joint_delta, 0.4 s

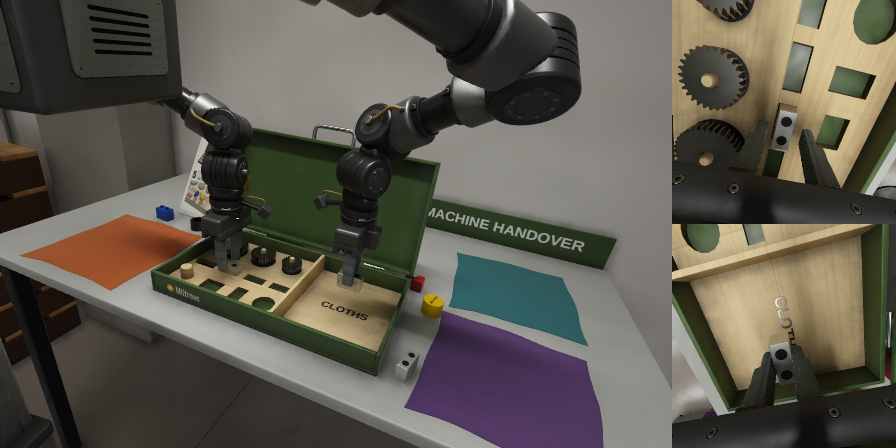R joints 60 60 -102 115 -60 -30 59, 334 -376 101, 0 0 -100, 99 -17 0, 19. L joints 63 -18 -115 66 -64 -17 76, 375 -93 52, 0 -1 -100, -99 16 0, 36. Torso joints 945. Base. Camera -266 -445 491, 89 16 -42, 22 -97 10

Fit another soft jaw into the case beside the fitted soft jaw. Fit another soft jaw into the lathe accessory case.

R501499500501498500502494 L546564543616467493535500
